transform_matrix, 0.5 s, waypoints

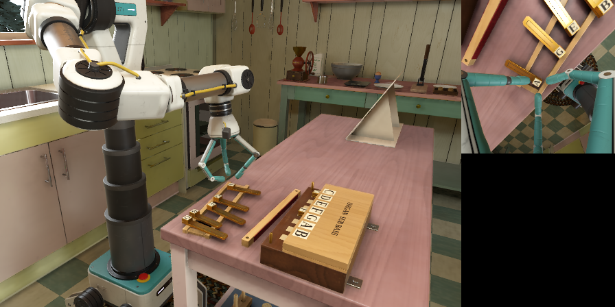R 423 -21 25, 14 1 -99, -99 -8 -14, 34, tips 0 -24 167, 20 12 167, -20 12 167. Base. Camera 804 -779 438, -42 84 -35, 89 45 1
matrix: 0.083 -0.986 0.143 0.423 -0.997 -0.082 0.012 -0.021 0.000 -0.143 -0.990 0.025; gripper: 0.034; thumb: 0.000 -0.024 0.167; index: 0.020 0.012 0.167; middle: -0.020 0.012 0.167
base: 0.000 0.000 0.000

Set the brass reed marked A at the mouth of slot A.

matrix: 0.084 -0.986 0.143 0.416 -0.996 -0.083 0.012 0.002 0.000 -0.143 -0.990 -0.005; gripper: 0.022; thumb: 0.000 -0.019 0.166; index: 0.015 0.009 0.166; middle: -0.016 0.009 0.166
base: 0.000 0.000 -0.001
